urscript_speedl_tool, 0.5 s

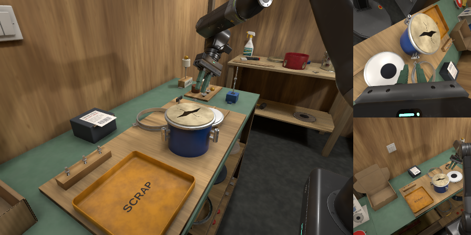R 99 258 691, -31 79 -53, -79 -53 -31, 19. Base. Camera 1230, 1 49 87, 100 -2 0

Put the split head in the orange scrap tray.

speedl(in_tool([0.199, -0.082, 0.064, -1.18, -0.30, -0.12]), a=5)
rq_move(210)
set_base([0.000, 0.000, 0.000])
